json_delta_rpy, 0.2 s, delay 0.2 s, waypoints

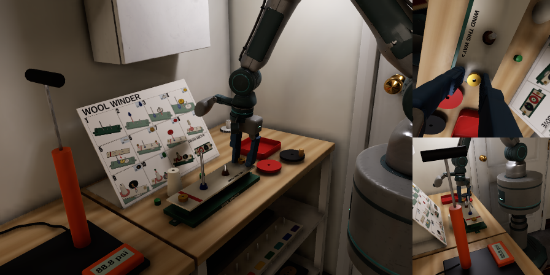R 486 138 63, 12 3 -99, 98 14 12, 34. Base. Camera -129 870 517, 66 -65 -37, -71 -70 -6

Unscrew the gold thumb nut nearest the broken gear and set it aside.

{"arm": {"position": {"x": -4.9, "y": -11.0, "z": -0.3}, "rotation": {"roll": 0.0, "pitch": 0.1, "yaw": -49.6}}, "base": {"forward": 1.0, "left": 0.1, "turn_left": 0.0}}
